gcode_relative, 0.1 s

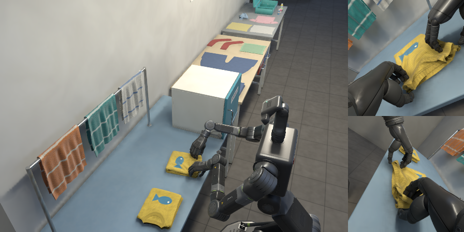R 478 -199 24, 5 18 -98, 26 95 19, 40, tips 15 19 124, 21 74 125, 4 75 125, -12 75 122, -28 77 109. L 433 -37 24, 19 1 -98, -98 -5 -19, 38, tips 15 -21 125, 21 -73 125, 4 -74 125, -13 -74 122, -27 -76 109. Base. Camera -1 1249 1439, 34 -74 -58, -91 -40 -2

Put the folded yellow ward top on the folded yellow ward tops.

T1 G91 G1 X0.0 Y0.0 Z-1.0 A0.0 B0.0 C0.0 S39.8
T2 G91 G1 X0.0 Y0.1 Z-1.1 A0.0 B0.0 C0.0 S37.9
